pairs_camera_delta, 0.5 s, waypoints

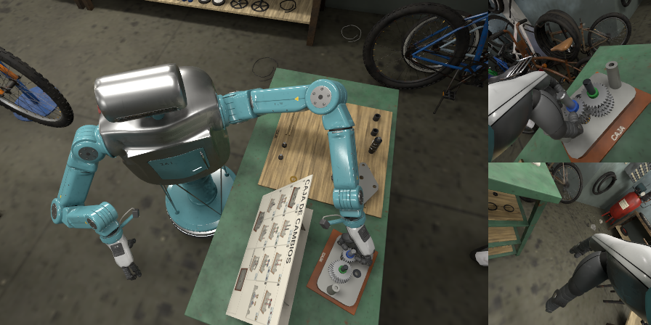R -377 329 1000, 3 41 91, 27 88 -40, 96, tips 15 -12 123, 21 106 124, 4 106 125. L 331 286 899, -9 61 79, -69 -60 39, 16, tips 17 -25 106, 17 -68 108, 7 -44 70. Base. Camera 1026, -6 -49 -87

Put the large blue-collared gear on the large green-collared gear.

R: position x=+0 y=+0 z=+0 rotation rx=-0.1 ry=+0.1 rz=+0.0 | L: position x=-1 y=-13 z=-23 grip=+1 thumb thumb_x=+0 thumb_y=+0 thumb_z=+0 index index_x=+0 index_y=+0 index_z=+0 middle middle_x=+0 middle_y=+0 middle_z=+4 | base forward=+0 left=+0 turn_left=+0.0
